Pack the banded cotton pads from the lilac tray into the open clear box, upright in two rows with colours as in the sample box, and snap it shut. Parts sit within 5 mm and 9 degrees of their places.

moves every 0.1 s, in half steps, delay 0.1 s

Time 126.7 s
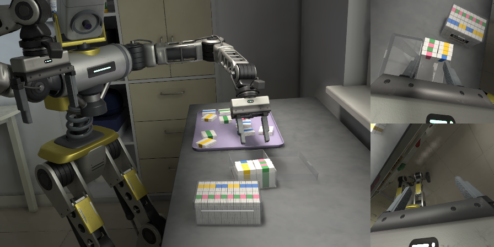C519 R424557443500600500443500418110e354520446 L542605497502583445400499495058e524548597

L475498569536498504500
L474498567536498504500
L474498567538500502500
L474498567538500502500
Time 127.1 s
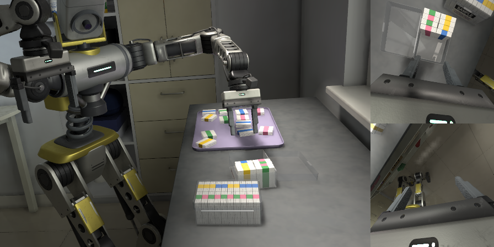C519 R424557442500600500443500418110e354520446 L537604510501594466400498493058e524543599

L474498567536498504500
L475500566535498503500
L476502564535498503500
L476502564534498504500
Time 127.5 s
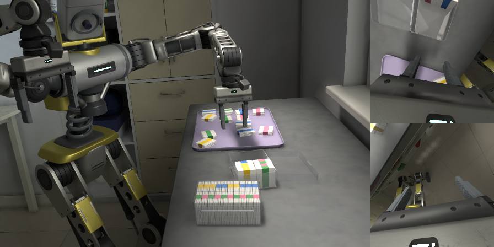C519 R424557442500600500443500418110e354520446 L531604527499600496400499492058e523538600

L476504564534498504500
L477510567536498504500e499488492
L475512566536500504500
L475516566536498504500
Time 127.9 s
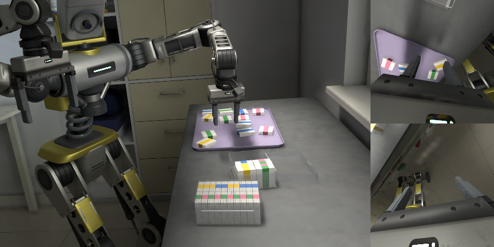C519 R424557442500600500443500418110e354520446 L525605541496597522401498490058e523536599

L475520566536498504500
L475522566538498502500
L474524567536498501500
L474528567535498503500
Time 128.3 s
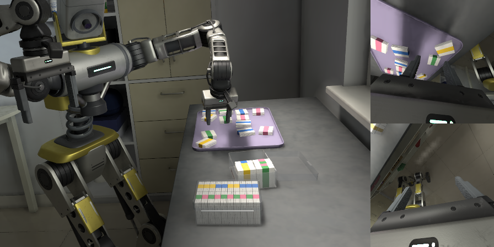C519 R424557442500600500443500418110e354520446 L520609556494588548401499488058e523538598

L478530565534498504500
L479528556532500503500
L484520543523500502500
L491510523512500501500
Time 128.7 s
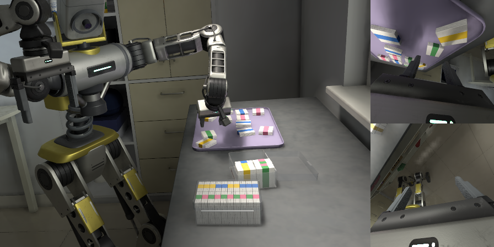C519 R424557442500600500443500418110e354520446 L515615568491575566401500487058e524542596

L496504509504500501500e499496494
L499502502
hold
hold
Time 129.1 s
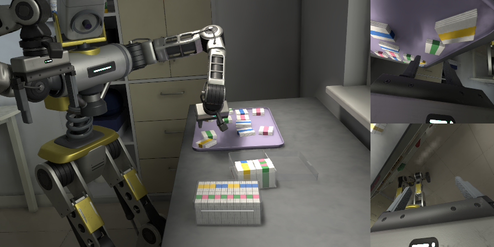C519 R424557442500600500443500418110e354520446 L514617571491571570401500487058e524542595

L500510500
L500520500500498500500
L498532499
L500538497
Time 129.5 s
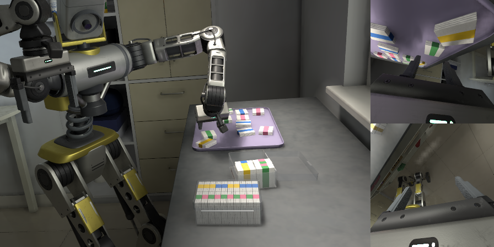C519 R424557442500600500443500418110e354520446 L514620571490571570401500486058e524544594

L500538500
L500534500500500500494
L500522500
L500510500
